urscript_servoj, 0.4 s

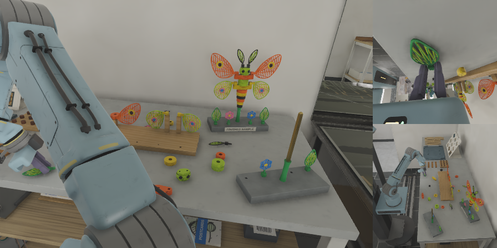R joints -52 51 13 91 -59 75 130, 385 410 17, 21 -44 -87, 90 43 0, 15. Torso joints 491. Base. Camera -126 -80 464, 88 13 -45, 16 -99 4
servoj([-0.9023, 0.8919, 0.2317, 1.5821, -1.0262, 1.3147, 2.2666])
rq_move(203)
set_torso([0.491])
set_base([0.000, 0.000, 0.0000])

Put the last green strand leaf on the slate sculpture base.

servoj([-0.9033, 0.8863, 0.2315, 1.5831, -1.0247, 1.3193, 2.2629])
rq_move(214)
set_base([0.000, 0.000, -0.0001])
